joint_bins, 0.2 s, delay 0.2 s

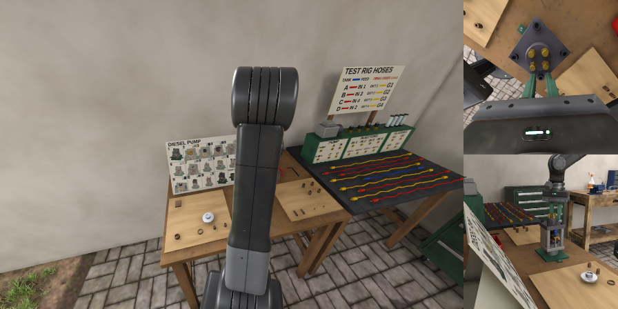R joints 2 26 98 0 56 -70, 472 -81 161, 0 0 -100, 92 -38 0, 19. Torso joints 458. Base. Camera -81 11 700, 83 11 -55, 13 -99 0

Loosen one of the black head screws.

128 128 128 128 128 213 45 128 128 128 128
